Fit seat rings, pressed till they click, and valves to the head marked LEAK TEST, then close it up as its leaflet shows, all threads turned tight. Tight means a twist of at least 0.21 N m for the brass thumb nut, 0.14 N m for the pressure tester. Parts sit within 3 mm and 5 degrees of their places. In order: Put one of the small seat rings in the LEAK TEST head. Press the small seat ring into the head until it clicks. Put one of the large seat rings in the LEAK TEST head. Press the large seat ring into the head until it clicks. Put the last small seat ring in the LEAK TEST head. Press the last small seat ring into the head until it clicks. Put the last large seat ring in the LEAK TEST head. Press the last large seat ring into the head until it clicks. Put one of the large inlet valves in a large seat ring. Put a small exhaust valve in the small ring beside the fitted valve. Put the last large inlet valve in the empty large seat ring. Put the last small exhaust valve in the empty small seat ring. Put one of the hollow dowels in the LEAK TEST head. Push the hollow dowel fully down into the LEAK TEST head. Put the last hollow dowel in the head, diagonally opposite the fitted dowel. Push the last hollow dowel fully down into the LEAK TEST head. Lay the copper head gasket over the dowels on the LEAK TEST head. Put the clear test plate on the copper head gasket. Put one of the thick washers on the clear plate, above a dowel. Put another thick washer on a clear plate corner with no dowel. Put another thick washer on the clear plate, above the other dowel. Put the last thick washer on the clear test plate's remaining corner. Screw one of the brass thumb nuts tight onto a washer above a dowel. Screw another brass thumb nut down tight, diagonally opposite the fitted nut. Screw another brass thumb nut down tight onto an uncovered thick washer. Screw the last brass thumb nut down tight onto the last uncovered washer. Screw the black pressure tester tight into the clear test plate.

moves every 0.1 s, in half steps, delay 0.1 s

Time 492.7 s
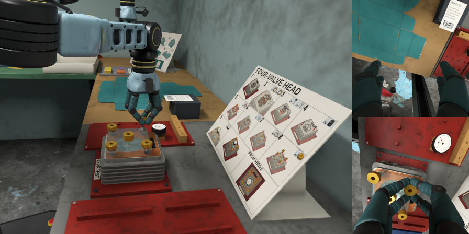C522 R481569411500600500590500543000t519493630i519507630m481508630r481492630e445509343 L451530527500600500548500412112t519566631i519434631m481434631r481566631e379487551

hold
R497502503500476500500
R497506503499454499500
R497510503499436499500
R497512503500434500500
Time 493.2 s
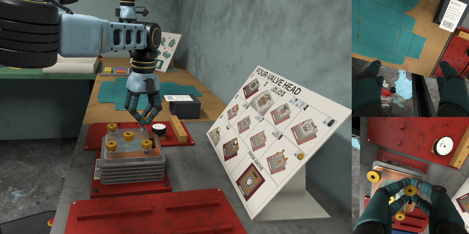C522 R481569411500600500582500557000t519493630i519507630m481508630r481492630e445509343 L451530527500600500548500412112t519566631i519434631m481434631r481566631e379487551

R496510501500452500500
R497508500
hold
R497502500
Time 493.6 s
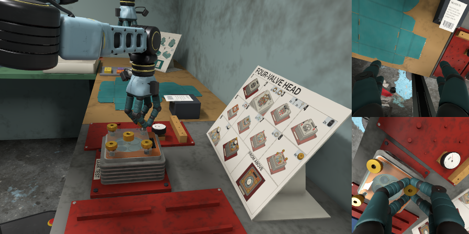C522 R481571411500600500565500576000t519493630i519507630m481508630r481492630e445509344 L451530527500600500548500412112t519566631i519434631m481434631r481566631e379487551

hold
hold
hold
R496498501500514500500t500504498i500493497m500493497r500507497
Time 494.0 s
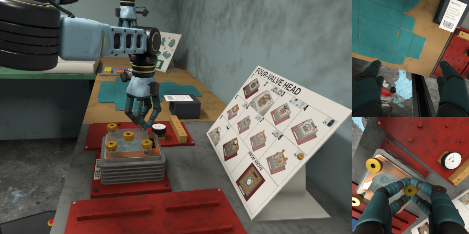C522 R481572411500600500565500576000t519493630i519506630m481507630r481492630e445509343 L451530527500600500548500412112t519566631i519434631m481434631r481566631e379487551

R497498500500532500500t500508497i500488494m500488495r500512495
R497498500500572500500t500509496i500486493m500487493r500513494
R496498501500610500500
R496498501500636500500i500490495m500490495r500510495
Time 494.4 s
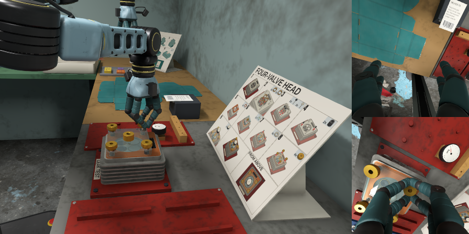C522 R482572411500600500587500549000t519497629i519503629m481504629r481495629e445510344 L451530527500600500548500412112t519566631i519434631m481434631r481566631e379487551

R496498501500646500500i500489495m500489495r500511495e504498504
R496498501500646500500
R496498501500648500500
R496498501500648500500
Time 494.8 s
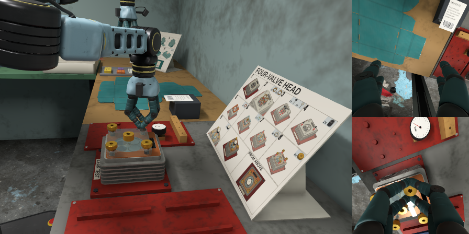C522 R482572411500600500594500467000t519497629i519503629m481504629r481496629e446509344 L451530527500600500548500412112t519566631i519434631m481434631r481566631e379487551

R496498501500648500500i500488494
R496498501500648500500
R496498501500648500500
R496498501500648500500
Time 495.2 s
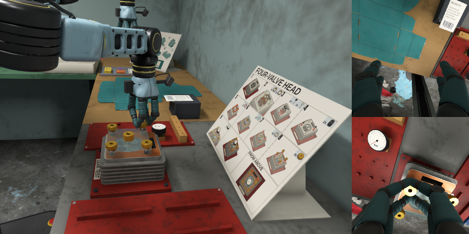C522 R482572411500600500535500406000t519497629i519503629m481504629r481496629e445510344 L451530527500600500548500412112t519566631i519434631m481434631r481566631e379487551

R496498501499648499500r500511495
R494498503499648499500
R494498503500648500500e504500504
R494498503500648500500t499506497
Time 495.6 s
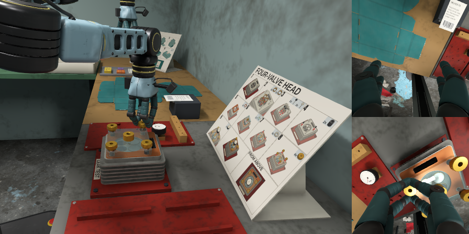C522 R482572411500600500451500413000t519497629i519502629m481504629r481497629e445510344 L451530527500600500548500412112t519566631i519434631m481434631r481566631e379487551

R497498503501648499500
R497498503500648500500t499507497
R497498503500648500500
R497498503500648500500
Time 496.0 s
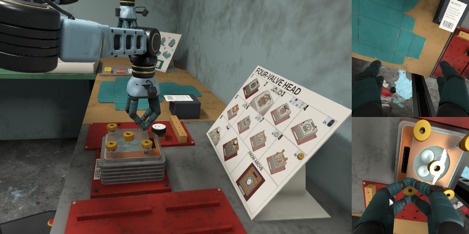C522 R481572411500600500402500482000t519496629i519502629m481504629r481498629e445510344 L451530527500600500548500412112t519566631i519434631m481434631r481566631e379487551

R497498503500648500500m500488494
R497498503501648499500
R497498503501646499500e503498503
R497498503501646499500r500510494
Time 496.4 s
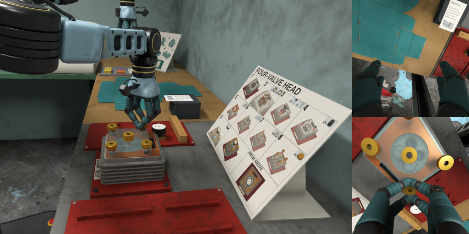C522 R481572411500600500423501564000t519495629i519502629m481503629r481497629e445511344 L451530527500600500548500412112t519566631i519434631m481434631r481566631e379487551

R497498503500648500500
R496498501500648500500
R496498501501640499500
R496498501501600499500
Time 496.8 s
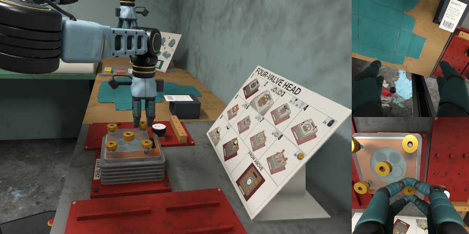C522 R482572411500600499498501600000t519495630i519502629m481503629r481497629e446511344 L451530527500600500548500412112t519566631i519434631m481434631r481566631e379487551

hold
hold
hold
hold
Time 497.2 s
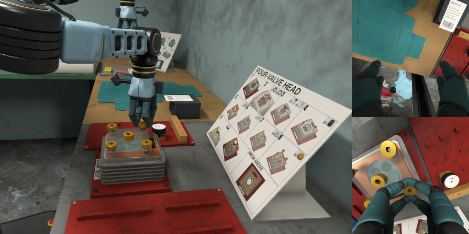C522 R482572411500600500521500598000t519495630i519502629m481503629r481497629e445511344 L451530527500600500548500412112t519566631i519434631m481434631r481566631e379487551

R496498501500486500500m500489494
R496498501500466500500t499504498i500494497m500494497r500505497
R496498501500426500500t499496500i500505500m500504500r500496500
R496498501500388500500t499490502i500512502m500511502r500490502
R496498501500360500500t499489502i500513502m500512502r500489502
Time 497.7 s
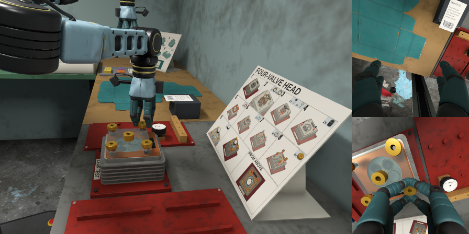C522 R482572411500600500496500600000t519495629i519503629m481504629r481494629e445511344 L451530527500600500548500412112t519566631i519434631m481434631r481566631e379487551

R496498501500350500500t500490502i500513503m500512502r500490502
R497498500500348500500t500493501i500507501m500508501r500492501e501494499
R497498500501348499500t500499500i500502500m500502500r500497500
R497498500501348499500i500499500r500501500
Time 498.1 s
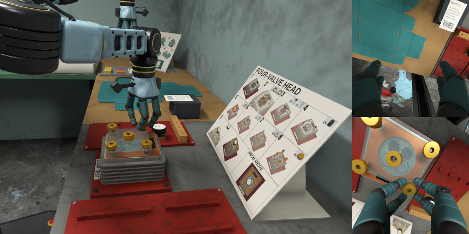C522 R481572411499600500421500561017t519483631i519516631m481516631r481483631e446510344 L451530527500600500548500412112t519566631i519434631m481434631r481566631e379487551

R497498500499348499500t500503500m500498500
R497498500499348499500
R499498501499348499500t500501500
R497498500500350500500
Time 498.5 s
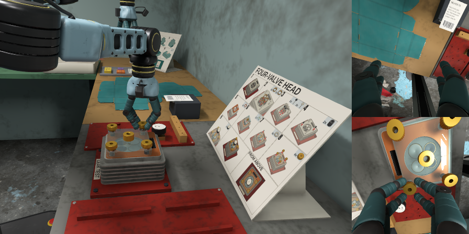C522 R481572411500600500403500476013t519485631i519515631m481515631r481485631e445510344 L451530527500600500548500412112t519566631i519434631m481434631r481566631e379487551

R497498500500350500500
R497498500500350500500
R497500500500348500500
R497500500500348500500
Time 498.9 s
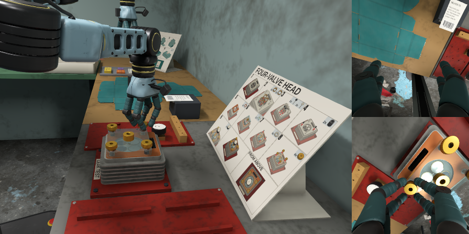C522 R481572411500600500457500410013t519485631i519515631m481515631r481485631e445510344 L451530527500600500548500412112t519566631i519434631m481434631r481566631e379487551

R497498500500348500500
R497498500500348500500e504496504
R497498500500348500500
R500498500500348500500
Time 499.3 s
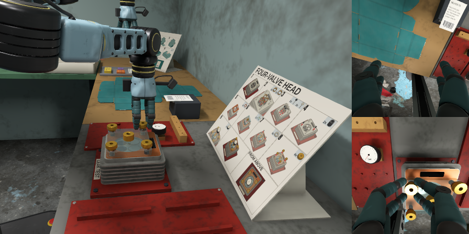C522 R481572411500600500544500410013t519485631i519515631m481515631r481485631e446510344 L451530527500600500548500412112t519566631i519434631m481434631r481566631e379487551

R499498501500348500500
R499498501500350500500
R497500500500350500500
R497500500500350500500
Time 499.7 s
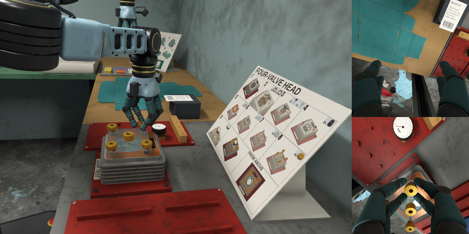C522 R481572411500600500597500478013t519485631i519515631m481515631r481485631e446510344 L451530527500600500548500412112t519566631i519434631m481434631r481566631e379487551

R497498500500348500500
R497498500500348500500
R497498500500356500500
R497498500500398500500
